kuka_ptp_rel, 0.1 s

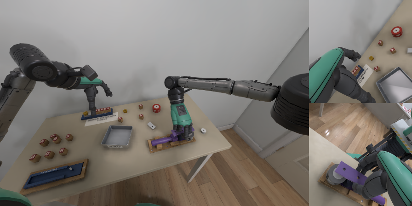R joints 101 13 -107 73 118 -106 -145, 444 -58 81, 0 0 -100, -91 -41 0, 25, tips 15 27 124, 23 67 125, 7 67 125, -10 42 56, -22 41 51. L joints 29 57 3 135 57 -102 36, 430 281 222, 0 0 -100, -100 0 0, 96, tips 15 12 123, 23 -105 124, 6 -106 125, -10 -40 67, -22 -39 60. Torso joints 230. Base. Camera 150 14 489, 75 13 -65, 16 -99 -2

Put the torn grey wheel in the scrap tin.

R: PTP_REL {A1 0.45, A2 2.19, A3 0.14, A4 0.16, A5 0.97, A6 -0.05, A7 1.46}
R: GRIP(10.7)
L: PTP_REL {A1 3.71, A2 -1.51, A3 -6.04, A4 0.45, A5 -2.39, A6 -0.63, A7 2.82}
L: GRIP(79.8)
L: SET_thumb({thumb_x 0.0, thumb_y -3.6, thumb_z 0.2})
L: SET_index({index_x -0.4, index_y 3.8, index_z -0.2})
L: SET_middle({middle_x 0.0, middle_y 3.7, middle_z 0.0})
